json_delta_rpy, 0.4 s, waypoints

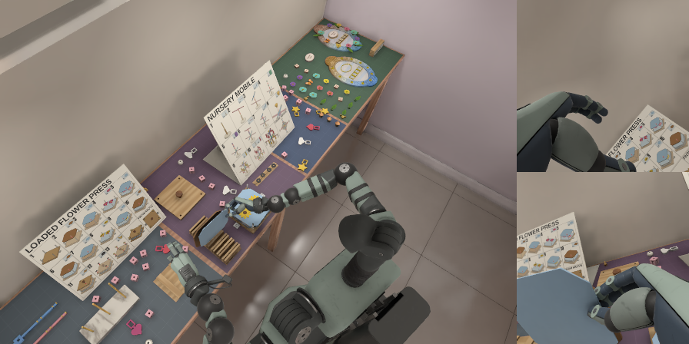R 541 115 141, 2 94 -34, 100 -1 1, 0, tips 12 36 104, 20 45 105, 5 46 105, -8 34 50. L 421 370 386, 71 0 -71, -71 -1 -71, 63, tips 12 -1 105, 20 -77 105, 5 -77 106, -8 -34 55. Base. Camera 29 432 1407, 40 -36 -84, -62 -78 4

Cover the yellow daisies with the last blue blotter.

{"right": {"position": {"x": 11.8, "y": -54.3, "z": 80.8}, "rotation": {"roll": -0.2, "pitch": 0.1, "yaw": 0.0}, "thumb": {"thumb_x": 3.0, "thumb_y": 17.6, "thumb_z": -8.3}, "index": {"index_x": -2.5, "index_y": -8.0, "index_z": -3.7}, "middle": {"middle_x": 0.5, "middle_y": -8.1, "middle_z": -4.8}, "ring": {"ring_x": 0.0, "ring_y": 0.5, "ring_z": -2.3}}, "left": {"position": {"x": -0.1, "y": -0.6, "z": 0.2}, "rotation": {"roll": 0.4, "pitch": 0.2, "yaw": -0.4}, "grip": 0.80, "thumb": {"thumb_x": 0.2, "thumb_y": 0.2, "thumb_z": 0.0}, "index": {"index_x": 0.0, "index_y": 0.5, "index_z": 0.0}, "middle": {"middle_x": 0.0, "middle_y": -0.3, "middle_z": 0.0}, "ring": {"ring_x": 0.0, "ring_y": 0.0, "ring_z": 0.1}}, "base": {"forward": -0.2, "left": 0.5, "turn_left": 0.0}}
